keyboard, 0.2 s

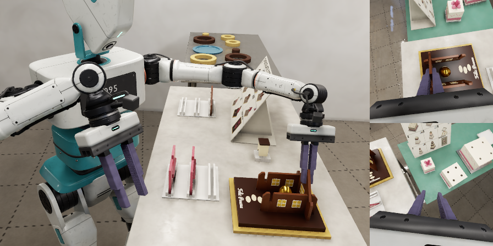R -99 467 544, 31 91 -26, -63 0 -78, 40. L 386 617 807, -2 92 -39, -100 0 6, 8. Base. Camera 736, 1 47 88, 100 -2 0

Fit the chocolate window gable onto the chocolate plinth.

L> z15
